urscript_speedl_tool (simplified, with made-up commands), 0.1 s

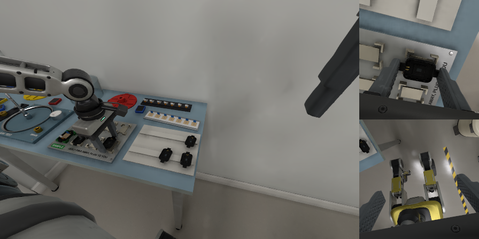R 184 73 81, 0 100 0, 91 0 -42, 110. L -239 367 297, 0 100 0, -23 0 -97, 57. Base. Head 25 42. Camera 407, 0 67 74, 100 0 0

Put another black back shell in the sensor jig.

right: speedl(in_tool([0.000, 0.000, 0.000, 0.00, 0.00, 0.00]), a=5)
right: rq_move(0)
left: speedl(in_tool([-0.002, -0.001, 0.024, 0.00, 0.00, 0.00]), a=5)
left: rq_move(132)
set_base([0.000, 0.000, 0.00])
set_head([0.00, 0.00])
